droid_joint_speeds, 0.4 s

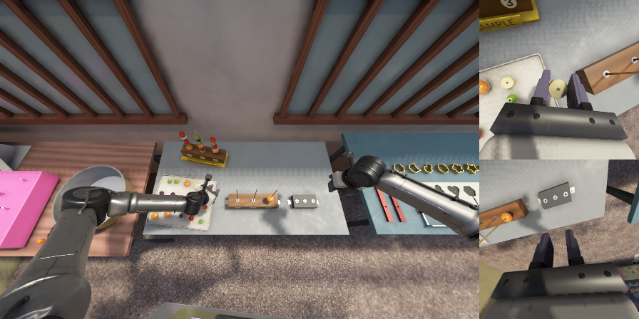R joints 69 66 -94 111 73 -71 48, 436 -355 318, 0 0 -100, 0 -100 0, 24. L joints 47 41 -107 99 -6 -40 -96, 423 161 124, 56 -29 -78, -47 -88 0, 31. Torso joints 553. Base. Head 6 64. Camera 221 6 941, 43 4 -90, 10 -99 0

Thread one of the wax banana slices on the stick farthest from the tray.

[0.00, 0.00, 0.00, 0.00, 0.00, 0.00, 0.00, 0.74, -0.16, -0.25, 0.11, 0.51, 0.02, -0.98, 0.11, 0.72, 0.000, 0.000, 0.000, 0.000, 0.00, 0.00]
